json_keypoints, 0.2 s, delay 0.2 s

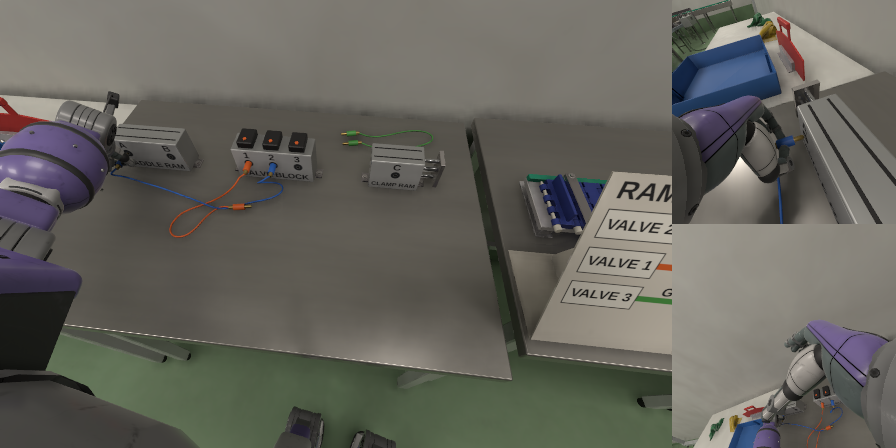R 355 102 573, 1 97 -23, 100 -2 -1, 96, tips 15 -12 123, 21 106 124, 4 106 125, -13 107 122. L 457 657 40, 35 0 -94, 21 -97 8, 3, tips 18 -34 106, 18 -58 108, 6 -45 63, -10 -43 56. Base. Head 16 57. Camera 110 19 565, 52 15 -84, 28 -96 0
{"right": {"points": [353.3, -15.3, 600.4, 296.9, 102.4, 573.5, 412.9, 100.7, 572.9], "thumb": [15.0, -12.0, 123.1], "index": [21.1, 105.6, 124.2], "middle": [4.0, 106.3, 125.3], "ring": [-12.5, 106.7, 121.6]}, "left": {"points": [414.9, 657.6, 152.2, 459.5, 645.9, 40.8, 454.7, 668.1, 38.9], "thumb": [17.9, -33.7, 106.1], "index": [18.3, -58.3, 107.8], "middle": [6.3, -44.8, 62.6], "ring": [-10.0, -42.9, 55.6]}, "base": [0.0, 0.0, 0.000], "head": [0.280, 0.993]}

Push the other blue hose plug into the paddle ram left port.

{"left": {"points": [421.6, 658.3, 151.8, 465.9, 648.2, 40.4, 461.8, 667.6, 38.7], "thumb": [18.4, -39.2, 103.6], "index": [19.4, -51.7, 104.5], "middle": [6.3, -44.6, 63.1], "ring": [-9.9, -42.6, 56.0]}}
